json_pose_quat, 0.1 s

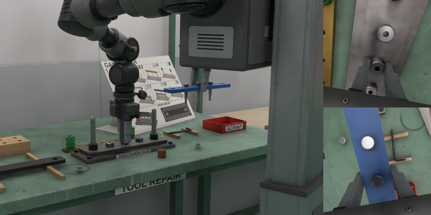R 366 -305 1047, 5 17 -98, 95 -31 0, 46. L 460 -11 906, 0 0 -100, -95 31 0, 25. Base. Camera -500 1135 1293, 57 -80 -19, -81 -58 1
{"right": {"position": [0.366, -0.305, 1.047], "rotation": [0.052, -0.805, -0.586, -0.071], "gripper": 0.046}, "left": {"position": [0.460, -0.011, 0.906], "rotation": [0.001, 0.586, -0.810, 0.002], "gripper": 0.025}, "base": [0.000, 0.000, 0.000]}

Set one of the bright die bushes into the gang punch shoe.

{"right": {"position": [0.365, -0.304, 1.051], "rotation": [0.052, -0.805, -0.586, -0.072], "gripper": 0.036}, "left": {"position": [0.459, -0.010, 0.901], "rotation": [0.001, 0.586, -0.810, 0.003], "gripper": 0.000}}
